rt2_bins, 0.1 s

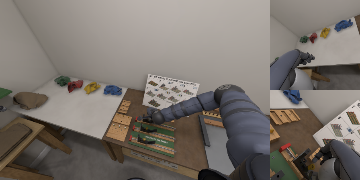R 503 -219 84, 7 -1 -100, 99 -14 7, 10, tips 15 29 124, 15 65 126, 7 43 73, -10 40 66, -22 40 59. L 372 371 478, 0 0 -100, -100 0 0, 96, tips 15 12 123, 21 -106 124, 4 -106 125, -13 -107 122, -28 -104 102. Base. Camera 131 -19 746, 71 -18 -68, -24 -97 0

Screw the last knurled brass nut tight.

0 128 128 128 128 128 166 226 128 128 128 128 128 128 128 128 128 128 128 128 128 128 128 128 128 128 128 128 128 0 128 128 128 128 128 128 128 128 128 128 128 128 128 128 128 128 128 128
